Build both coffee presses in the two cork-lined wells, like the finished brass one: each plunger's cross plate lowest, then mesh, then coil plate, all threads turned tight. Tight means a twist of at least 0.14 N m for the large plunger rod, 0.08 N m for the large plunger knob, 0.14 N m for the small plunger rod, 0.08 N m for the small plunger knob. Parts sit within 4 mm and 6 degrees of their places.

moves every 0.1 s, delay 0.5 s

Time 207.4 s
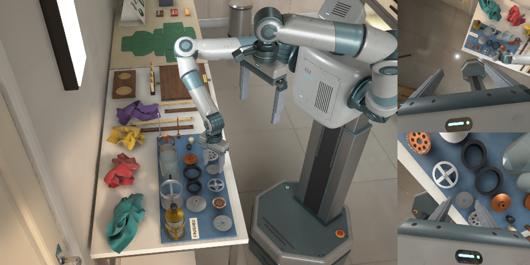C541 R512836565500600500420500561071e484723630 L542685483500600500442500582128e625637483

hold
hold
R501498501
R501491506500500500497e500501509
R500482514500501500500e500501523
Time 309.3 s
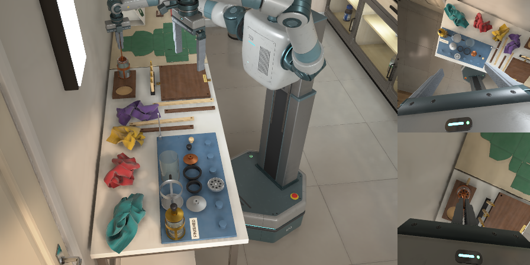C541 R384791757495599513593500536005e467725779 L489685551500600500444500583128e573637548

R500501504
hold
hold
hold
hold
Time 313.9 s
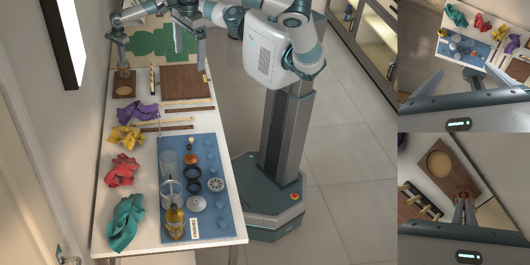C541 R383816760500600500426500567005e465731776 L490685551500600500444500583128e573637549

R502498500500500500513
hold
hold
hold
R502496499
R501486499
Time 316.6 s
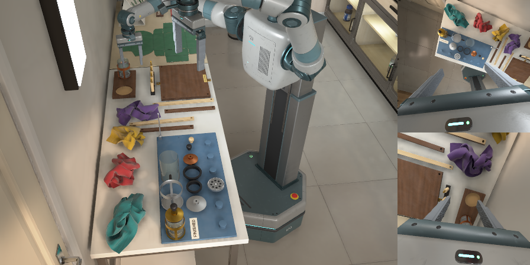C541 R408792709500600500405500469083e464726775 L489685551500600500444500583128e573637549

R536501430500458499500e470506449
R536501430500458499500e471508445
R535500430500458500500
R536501431499458500500
R536501431499458500500
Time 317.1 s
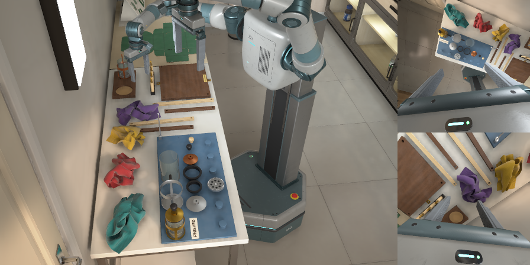C541 R423793679500600500442500418083e451730759 L489685551500600500444500583128e573637549

R536501431499459500500
R535500430500459500500
R535500430500459500500
R535500430500458500500e491504423
R536501430499458500500e495502424
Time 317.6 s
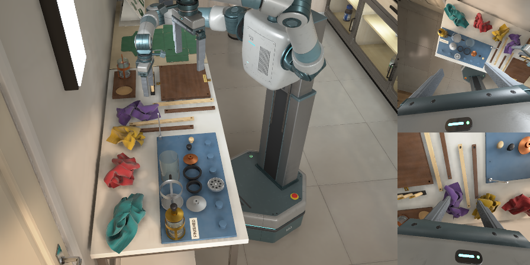C541 R435793654500600500491500400083e443733741 L489685551500600500444500583128e573637549

R536501431499458500500e499500424
R536501431499458500500
R535501431499458500500
R535501431499458500500
R535501431500458500500
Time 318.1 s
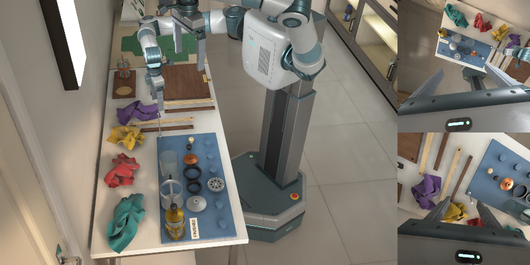C541 R448794627500600501546501411083e436736713 L489685551500600500444500583128e573636549

R536501431500458500500
R536501431499458500500
R535501431499458500500
R535503431499459500500
R534507432499459500500
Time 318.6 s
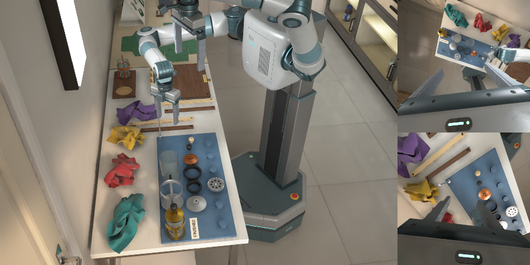C541 R463795596500600500590500456083e439736677 L489685551500600500444500583128e573637549

R534514433499459500500
R533521435499460500500
R531531440499463500500
R528541446498467500500
R522552457498473500500
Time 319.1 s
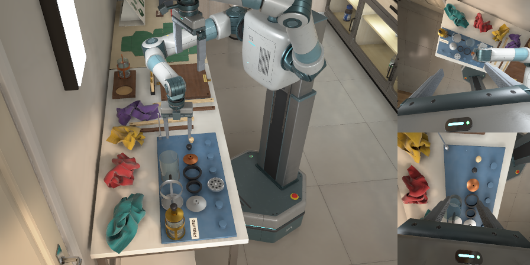C541 R477796569500600501599499512083e450734648 L490685550500600500444500583128e573637549

R516560468498479501500
R510562480499487501500
R505557490499493501500
R502545497499497500500
R501532500
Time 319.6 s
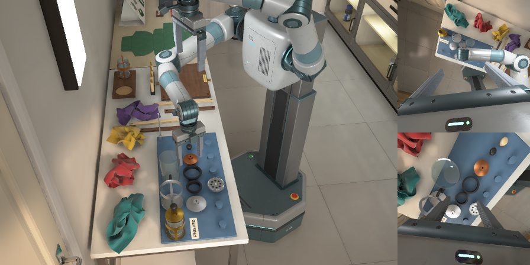C541 R489809545501600501582499557083e467739627 L490685550500600500444500583128e573637549

R501518501
hold
hold
hold
hold
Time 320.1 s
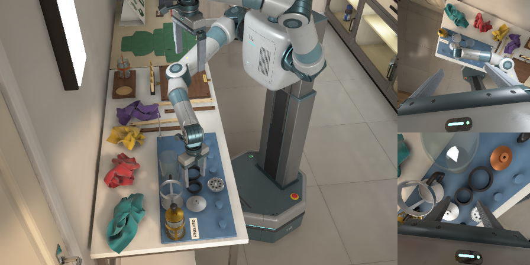C541 R491829540500600501574499567083e475748622 L490685550500600500444500583128e573637549

R500499502
hold
R500499503
R499499504
hold
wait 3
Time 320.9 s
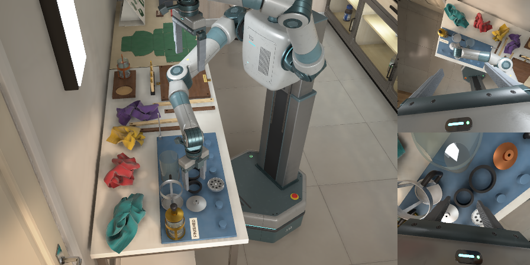C541 R492832540500600500574500567083e476751622 L490685550500600500444500583128e573637549

R500507501
R500514501
R500518502
R500516501
R500510501
hold
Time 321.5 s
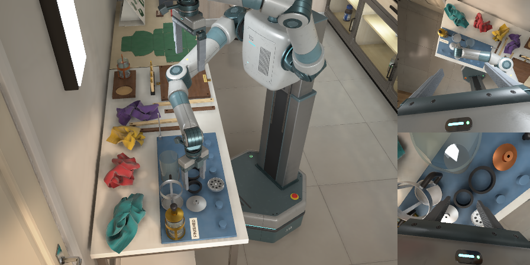C541 R491832540500600500574500567083e475751623 L490685550500600500444500583128e573637549

hold
R500500502499500500482
R500499502
hold
hold
